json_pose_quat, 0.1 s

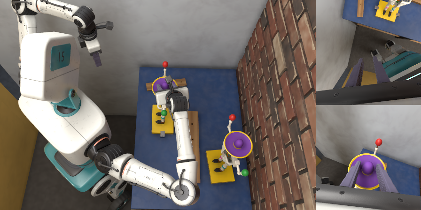R 445 -156 384, 39 61 -69, 84 -54 0, 48. L 301 118 456, -1 0 -100, -39 -92 0, 30. Base. Camera -40 -561 1474, 33 30 -90, 69 -72 1
{"right": {"position": [0.445, -0.156, 0.384], "rotation": [0.187, -0.807, -0.440, -0.346], "gripper": 0.048}, "left": {"position": [0.301, 0.118, 0.456], "rotation": [0.002, 0.980, -0.201, -0.003], "gripper": 0.030}, "base": [0.000, 0.000, 0.000]}

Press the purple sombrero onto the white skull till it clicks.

{"right": {"rotation": [0.188, -0.807, -0.440, -0.345], "gripper": 0.049}}
